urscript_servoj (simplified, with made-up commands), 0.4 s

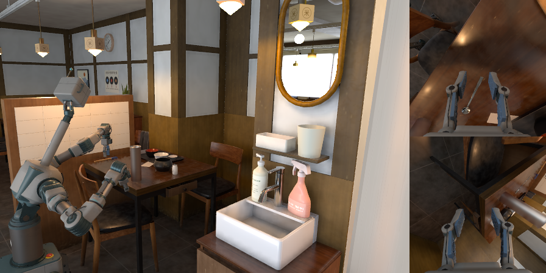R joints 32 80 35 115 120 -87 39, 472 -366 108, 39 60 -69, -3 76 65, 52. L joints 147 -18 99 66 66 101 85, 648 367 106, 0 0 -100, 73 68 0, 42. Torso joints 43. Base. Camera -193 -1904 728, 62 76 -20, 78 -63 1
right: servoj([0.5620, 1.4026, 0.6041, 2.0126, 2.0956, -1.5189, 0.6839])
right: rq_move(116)
left: servoj([2.5605, -0.3113, 1.7256, 1.1530, 1.1449, 1.7570, 1.4788])
left: rq_move(143)
set_torso([0.043])
set_base([0.000, 0.000, 0.0000])

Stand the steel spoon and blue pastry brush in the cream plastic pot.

right: servoj([0.5319, 1.1438, 0.7287, 2.0445, 2.0566, -1.5420, 0.6779])
right: rq_move(141)
left: servoj([2.5101, -0.3587, 1.7701, 0.9580, 1.2125, 1.7687, 1.5149])
